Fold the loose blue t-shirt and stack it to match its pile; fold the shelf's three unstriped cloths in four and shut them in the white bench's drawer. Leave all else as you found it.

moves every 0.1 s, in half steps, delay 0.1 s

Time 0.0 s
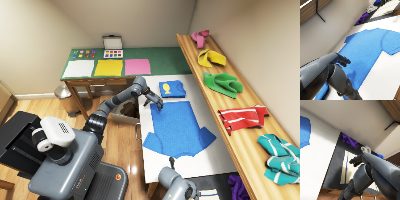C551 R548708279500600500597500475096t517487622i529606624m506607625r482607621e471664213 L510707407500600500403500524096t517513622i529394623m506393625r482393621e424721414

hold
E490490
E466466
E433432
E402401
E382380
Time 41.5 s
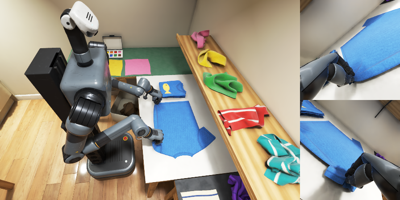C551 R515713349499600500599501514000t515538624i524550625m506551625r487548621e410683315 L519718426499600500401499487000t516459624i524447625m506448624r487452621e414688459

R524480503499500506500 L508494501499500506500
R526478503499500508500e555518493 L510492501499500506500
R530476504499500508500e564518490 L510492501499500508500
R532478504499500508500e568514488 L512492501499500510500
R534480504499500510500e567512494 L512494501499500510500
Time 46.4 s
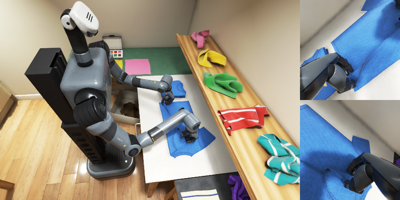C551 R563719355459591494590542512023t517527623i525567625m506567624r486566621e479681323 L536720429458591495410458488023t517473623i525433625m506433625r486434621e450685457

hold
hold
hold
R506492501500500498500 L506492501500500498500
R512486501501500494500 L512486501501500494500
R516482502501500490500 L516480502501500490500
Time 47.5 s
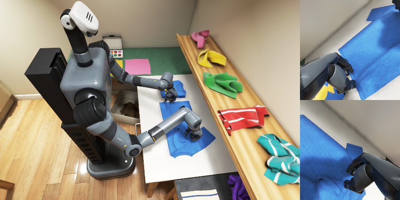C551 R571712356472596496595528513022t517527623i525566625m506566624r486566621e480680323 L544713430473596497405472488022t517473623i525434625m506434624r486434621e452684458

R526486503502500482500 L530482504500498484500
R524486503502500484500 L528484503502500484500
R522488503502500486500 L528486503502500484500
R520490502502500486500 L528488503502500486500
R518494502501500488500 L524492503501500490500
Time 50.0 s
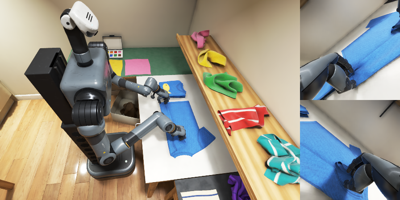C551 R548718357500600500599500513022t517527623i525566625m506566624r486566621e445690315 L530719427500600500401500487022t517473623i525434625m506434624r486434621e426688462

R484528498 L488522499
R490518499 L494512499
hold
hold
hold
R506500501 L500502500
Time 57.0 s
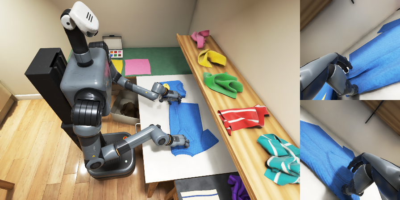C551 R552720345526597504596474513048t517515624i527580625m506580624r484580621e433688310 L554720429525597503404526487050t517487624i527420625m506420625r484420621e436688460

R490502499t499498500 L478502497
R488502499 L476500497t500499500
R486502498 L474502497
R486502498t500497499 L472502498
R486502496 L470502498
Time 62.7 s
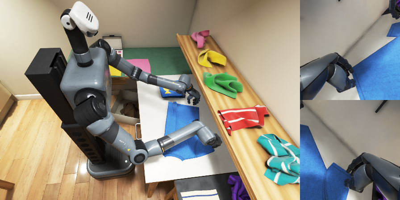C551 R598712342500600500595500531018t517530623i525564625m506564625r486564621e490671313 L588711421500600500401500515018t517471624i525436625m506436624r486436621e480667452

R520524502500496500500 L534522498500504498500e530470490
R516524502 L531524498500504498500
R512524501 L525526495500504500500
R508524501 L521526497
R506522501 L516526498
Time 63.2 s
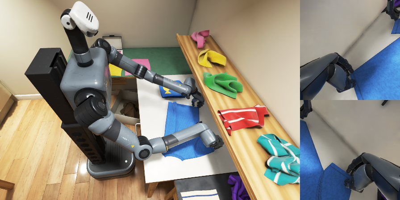C551 R603719342499600500594501533018t517530623i525564625m506564625r486564621e494668317 L597718419499600500402499519018t517471624i525436625m506436624r486436621e487660446

R504520500 L512524500
R502512500 L506516499
L500506498500500498500
hold
L500498502
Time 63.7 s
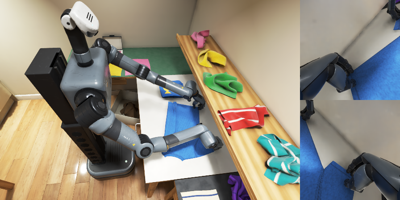C551 R604722342500600500594500533018t517530623i525564625m506564625r486564621e494668318 L599722419500600500402500519018t517471624i525436625m506436624r486436621e489658443

L500500502
R500502500 L500502500
R500506500 L500504500
R500506500 L500506500
R500506502 L500506502
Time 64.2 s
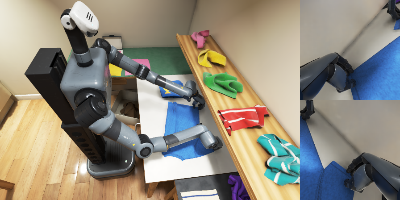C551 R604723342500600500594500533018t517530623i525564625m506564625r486564621e494668318 L599723419500600500402500519018t517471624i525436625m506436624r486436621e489658442

R500508502 L502506502
L502508502
L502510502
hold
R502508500 Lm500499500
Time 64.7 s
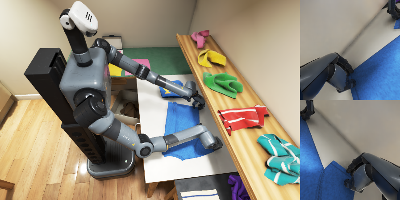C551 R604723342500600500594500533018t517530623i525564625m506564625r486564621e494668318 L599723419501600500402501519018t517471624i525436625m506437624r486436621e490657441

R502508502t500500501
Lt499499500
Lm500499501
Rt500504500i500498500m500497500r500496500 Lt499497500i500503500m500502501r500504500
R498508502t500507500i500495500m500495500r501494500 L498510504t500495500i500505500m500504500r501506500
R496510500m500495500r501494500 L496510503m500505500r501506499
R496510498t500507499i500495500m500495500r501494499 L496510503t500495500i499505500m500505500r501506499
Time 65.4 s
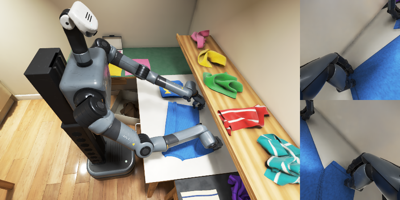C551 R604723343500600500594500533011t516533624i525561625m506561625r486560621e494668318 L599723419501600500402501519013t517468624i525439625m506439625r486440621e489658442

R496510498t500507499i500495500m500495500r501494499 L496510503t500495500i499505500m500505500r501506500
R497510496t500507499i500495500m500495500r501494500 L496510501t500495500i499506500m500505500
R495510495i499495500m500495500 L496510501t500495500i499506500m500505500r500505500
R495510495t501505500i499494500m500495500r500495500 L494510503t500494500i499506500m500505500r501506500
R495510495t501505500i499494500m500494500r500495500 L494510503t500494500i499507499m500505500
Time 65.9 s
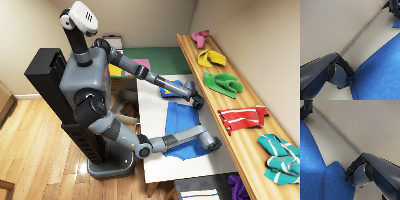C551 R603723342501600500594499534000t516539624i524555625m506554625r487552621e493669317 L598723420501600500402501519001t516463624i524446626m506446625r487448621e488659444

Rt501507499i499493498m500494499 Lt500493499m500506499
R496512498t501510497i499492497m500496498 L498512502500500502500t501495499i500505499m500502499
Rt503526490i499484494m500492496 Lt502480493i499512496m500506497
R498512498t506540480i498477489m500488493 Lt505467485i498519492m500510495
Rt507543477i498475488m500487493 Lt507458477i498526487m500513493
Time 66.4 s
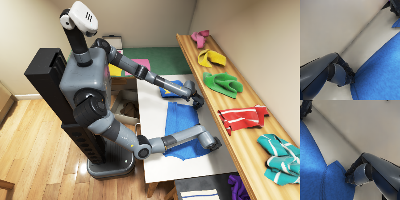C551 R602723342501600500594499533000t516539625i524551625m506551625r487548621e493669317 L597723420501600500402501519000t516462625i524448625m506447625r487452621e487660444

hold
Lm500513493
hold
hold
R494504499500502498500 L496508501498500500500
R490496501500504496500 L494504503498500498500
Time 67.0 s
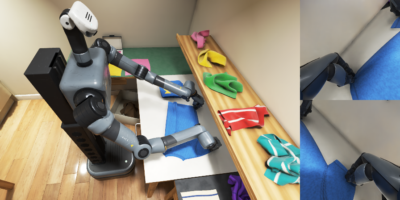C551 R602723342501600500594499533000t514542624i523544623m506553626r487548621e491670316 L597723420501600500402501519000t515461624i524450625m506448625r487452621e487660445

R486488500503506494500t509539478 L489498505499500496500
R482480502503508494500m500485492 L487494504499500494500
R479474505503508492500 L487488504499500492500
R479474505503508492500 L487486504497498492500m500515492
R481476504501508492500 L488486502497500492500
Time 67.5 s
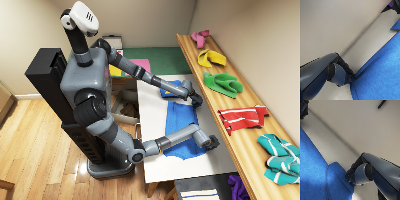C551 R597718343508600502596492526000t513544623i523544623m506554626r487548621e484676314 L594721421508600499402508519000t514458624i523455623m506446626r487452621e481666451

R482478502501508492500 L490488501497500494500t508462479
R484482500503508494500 L492490499499500494500
R488486500502506496500 L494492499
R492492501 L496494500498500498500
hold
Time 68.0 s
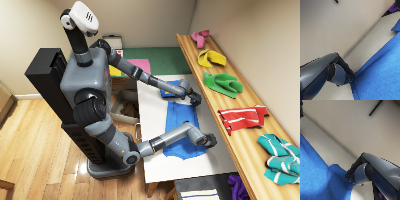C551 R593713343513599503597487520000t513544623i523544623m506554626r487548621e478679313 L592718421513599497403513519000t513457623i523455623m506444626r487452621e477670453

R500500500
hold
hold
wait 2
R492492503500504496500 L498498500500500498500i499518490
R483484504501508494500 L494494499500500496500
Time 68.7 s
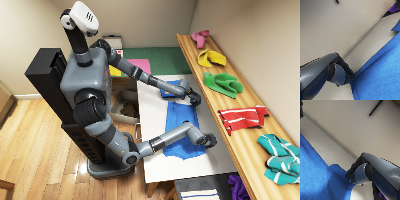C551 R593713343513599503597487520000t513544623i523544623m506554626r487548621e477679313 L593718421513599497403513519000t513457623i523455623m506444626r487452621e477670454

R477478505499512494500 L492492501499500494500
R473476505499514496500 L490492503499500494500
R473476507501514494500 L490494503499500494500
R471478506501514494500 L492492503499502494500
R469480508499514494500 L490494501499502494500
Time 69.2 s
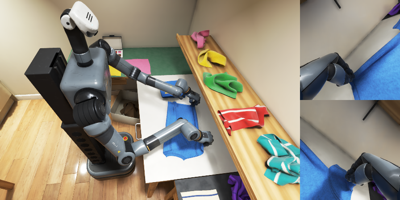C551 R587707345519598501598481508000t513544623i523544623m506554626r487548621e470684315 L590716421518598496404519519000t513457623i523455623m506444626r487452621e473673456

R467480510499516492500 L490492501499500492500
R465482508499518492500 L488494502499500492500
R463486509499518492500 L488494502499500492500
R461488509499518492500 L486496502499500492500
R461490509499518492500e468508500 L486496500497500492500
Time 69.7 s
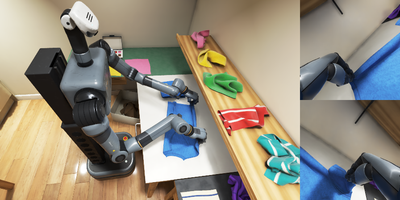C551 R577702347527596497596473493000t513544623i523544623m506554626r487548621e459688320 L588714422526597495405526519000t513457623i523455623m506444626r487452621e467676458

R461496509499518492500e469504486 L486500502497500492500
R459502509499518492500e466506496 L486502502499500490500
R458506511497516490500e461508507 L486502500499500490500
R456508511497516490500e462506497 L486504502497500490500
R454512510497516492500e469502486 L485506504497500490500
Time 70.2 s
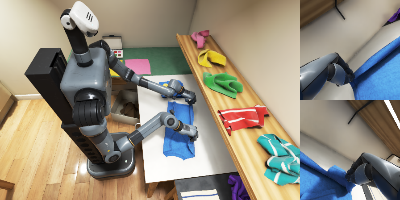C551 R566701349535593491591464478000t513544623i523544623m506554626r487548621e449690318 L584714422534594494408535518000t513457623i523455623m506444626r487452621e460680459

R456518511495516491500e469502492 L486506502497500490500
R459520509495516489500 L486506502497500490500
R461522509497514490500 L484508502497500490500
R462522511497514492500 L486508502497500490500
R465522510497514492500e482500498 L488508502499500490500
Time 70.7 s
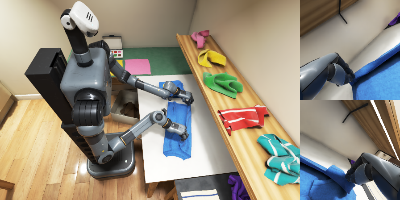C551 R554706351542589482582455466000t512544623i523544622m506555627r487548621e440690319 L580716423544590492412544517000t513457623i523455623m506444626r487452621e452684457

R471522508497512494500e491498491 L490508503499500492500
R473522507497510494500e497498490 L492508501499500494500
R477524505497510494500e497498496 L494508501499500494500
R479526503497510496500e494500503 L494510501499500494500
R481524506496508498500 L494508501499500494500
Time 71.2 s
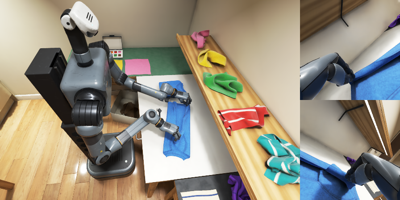C551 R547712353546585475575448459000t512544623i523544622m506555627r487548621e438690317 L578718423550586491415551517000t513456623i523455623m506444626r487452621e447686455

R483522504496506498500 L494510501499500496500
R487520504498506498500 L496510501499500496500
R490518503498506498500 L498506500499500496500
R494512501 L498502500
hold
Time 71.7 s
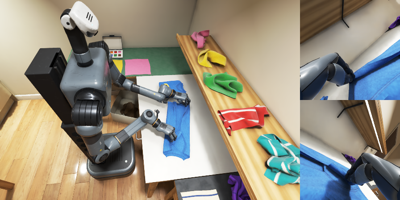C551 R543718354546584470571445456000t512544623i523544622m506555627r487548621e437690319 L577720424553584490418554516000t513456623i523455623m506444626r487452621e445688452

hold
hold
hold
R500500500500500498500
hold
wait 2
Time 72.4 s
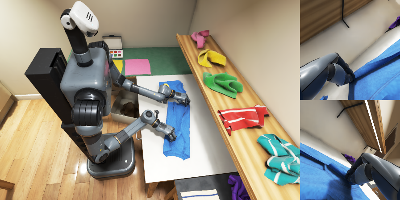C551 R543718354547583470570445455000t512544623i523544622m506555627r487548621e437690318 L577720424553584490418554516000t513456623i523455623m506444626r487452621e445688452

R500498500502500502500t509535481i499485492m500484492 L500500500502500502500t509466481i499516491m500516492
R500498500503500504500t507520491i500497498m500492495r499506500 L500498500501500504500t507481491i500502499m500508495r499494500
R500498500503500504500t505497499i501512502m500504498r499510500 L502496500501500504500t504503499i501489501m500497497r499490500
R500496498503500504500t504485501i502518502m500509498r499513500 L502496500501500506500t504514501i501484502m500492498r499488500
R500496498505500507500t504483501m500509498r499508499e504500499 L500496500501500506500t504516501i502484501m500492499r499492499
R500496500505500507500t503486501i501511501r499508500e509500493 L500496500501500506500r499492500
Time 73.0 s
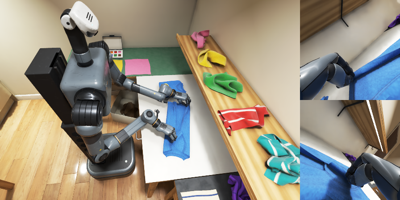C551 R543717354543586473573449454004t516537623i524557624m506560625r486559621e436690319 L577719424550586491415551517005t516463623i524444624m506439624r486442621e447687455

R500496500503500504500t501495500m500502500e513498490 L500498500501500506500t501505500m500498500
Re513498490 L500498500501500504500t499500500
R500498500502500502500t500501500r500501500 Lt500499500
R500500500
L500498500
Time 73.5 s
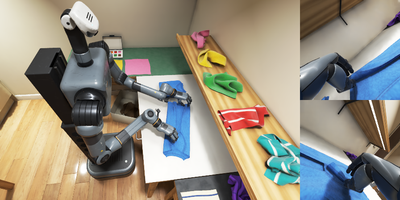C551 R543717354540588475574453452018t517529624i525564625m506564625r486564621e439690317 L577719424547588491414547517019t517471624i525436625m506435624r486436621e448686456

hold
L500500500500500502500
R496500503501500504500 L498500502499500506500
R491500509505500509500 L496498503501500510500
R487500510507500511500 L493498507502500514500
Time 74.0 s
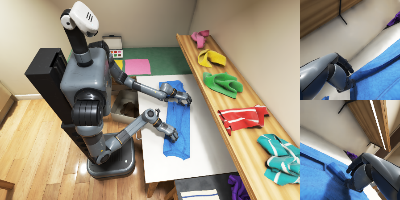C551 R542717354538589476575455452018t517529624i525564625m506564625r486564621e438690318 L576719424544589491412545517019t517471624i525436625m506435624r486436621e449685459

R484500512508500513500 L491498507504500517500
R484500512510502515500e506500503 L488498502504500517500
R487498510510502515500e517500492 L486498502504500519500
R487500506510500517500e510500497 L486498500505500521500e521484525
R489500505512498518500 L486496500505502523500e522482521
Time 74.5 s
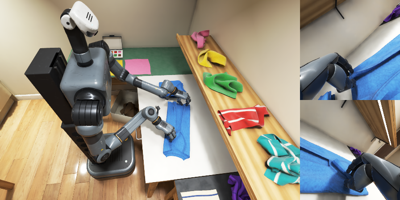C551 R538717358525595484580470448018t517529624i525564625m506564625r486564621e439690318 L573718425529596494406529518019t517471624i525436625m506435624r486436621e453682464

R490498503510496517500 L484494502503502521500e516486514
R490494501506492513500 L480492498502504514500
R490486497505488509500 L479486493503506510500
R493478495503484506500 L479478491501506508500
R493470493503482506500e489500495 L479470487501506506500
